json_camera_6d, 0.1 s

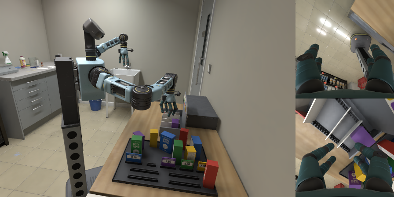R 130 89 1043, -3 94 35, 55 31 -78, 45, tips 19 -31 131, 19 30 131, -19 30 131, -19 -30 131. L -222 -329 1500, -4 94 34, 42 32 -85, 112, tips 19 66 131, 19 -66 131, -19 -66 131, -19 66 131. Base. Camera 1431, 4 -94 -34
{"right": {"position": [0.130, 0.089, 1.043], "rotation": [0.835, -0.166, 0.524, 0.549, 0.311, -0.776], "gripper": 0.045, "thumb": [0.019, -0.031, 0.131], "index": [0.019, 0.030, 0.131], "middle": [-0.019, 0.030, 0.131], "ring": [-0.019, -0.030, 0.131]}, "left": {"position": [-0.222, -0.329, 1.500], "rotation": [0.904, -0.106, 0.414, 0.425, 0.324, -0.845], "gripper": 0.112, "thumb": [0.019, 0.066, 0.131], "index": [0.019, -0.066, 0.131], "middle": [-0.019, -0.066, 0.131], "ring": [-0.019, 0.066, 0.131]}, "base": [0.000, 0.000, 0.000]}

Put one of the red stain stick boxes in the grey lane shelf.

{"right": {"position": [0.138, 0.107, 0.958], "rotation": [0.988, -0.013, 0.154, 0.149, 0.344, -0.927], "gripper": 0.045, "thumb": [0.019, -0.031, 0.131], "index": [0.019, 0.030, 0.131], "middle": [-0.019, 0.030, 0.131], "ring": [-0.019, -0.031, 0.131]}, "left": {"position": [-0.222, -0.329, 1.500], "rotation": [0.904, -0.107, 0.413, 0.425, 0.325, -0.845], "gripper": 0.112, "thumb": [0.019, 0.066, 0.131], "index": [0.019, -0.066, 0.131], "middle": [-0.019, -0.066, 0.131], "ring": [-0.019, 0.066, 0.131]}, "base": [0.000, 0.000, 0.000]}
